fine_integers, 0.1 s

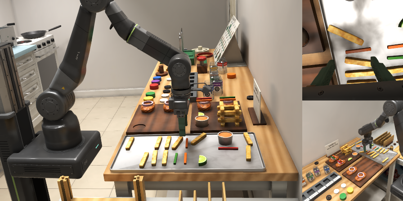R 551 -34 62, -1 0 -100, 2 -100 0, 74. Base. Camera 698 -1141 580, -21 92 -34, 98 19 -9
55114,-3441,6242,-31377,-273,112,7422,0,0,0

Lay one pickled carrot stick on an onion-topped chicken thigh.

56193,-4997,4689,-31427,-818,8,7422,-19,-11,-1
